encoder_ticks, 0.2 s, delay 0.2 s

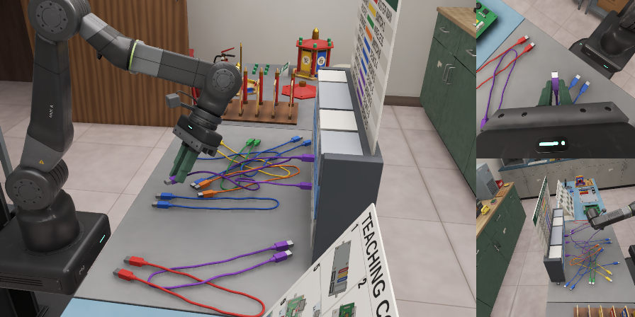R joints -7 25 80 -18 101 144, 457 -82 112, -39 -36 -85, -69 73 0, 13. Torso joints 253. Base. Camera 699 -855 591, -13 87 -48, 99 14 0
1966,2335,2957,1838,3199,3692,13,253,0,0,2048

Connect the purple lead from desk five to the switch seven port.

1921,2317,2960,1721,3091,3408,0,253,0,0,2048
